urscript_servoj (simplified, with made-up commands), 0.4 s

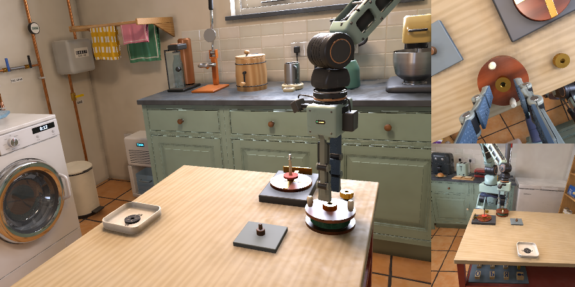R joints 10 34 49 111 -33 50 -126, 426 219 86, 0 0 -100, 4 -100 0, 42. Torso joints 326. Base. Camera 119 920 431, 63 -72 -30, -77 -63 -9
servoj([0.1714, 0.5917, 0.8557, 1.9367, -0.5790, 0.8727, -2.1977])
rq_move(178)
set_torso([0.326])
set_base([0.000, 0.000, 0.0000])

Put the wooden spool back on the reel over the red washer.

servoj([0.1392, 0.6331, 0.8145, 1.9522, -0.6259, 0.8216, -2.1631])
set_base([0.000, 0.000, -0.0001])
